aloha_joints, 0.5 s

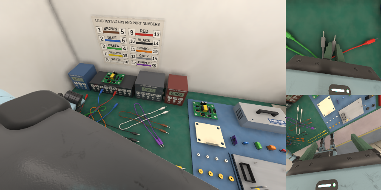R joints 130 43 -75 104 -61 115 -110, 377 -211 493, 0 0 -100, 0 -100 0, 110. L joints 1 29 26 104 3 -91 67, 286 629 15, 3 52 -85, 100 -6 0, 11. Torso joints 492. Base. Head 28 47. Camera 117 36 616, 60 32 -73, 46 -89 0
[0.019, 0.505, 0.459, 1.812, 0.047, -1.588, 1.173, 0.10, 2.265, 0.745, -1.314, 1.807, -1.070, 2.013, -1.922, 1.00, 0.492, 0.000, 0.000, 0.000, 0.480, 0.822]

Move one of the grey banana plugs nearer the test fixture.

[-0.052, 0.570, 0.488, 1.978, 0.191, -1.623, 1.028, 0.05, 2.268, 0.744, -1.313, 1.806, -1.069, 2.014, -1.921, 1.00, 0.492, 0.000, 0.000, 0.000, 0.480, 0.822]
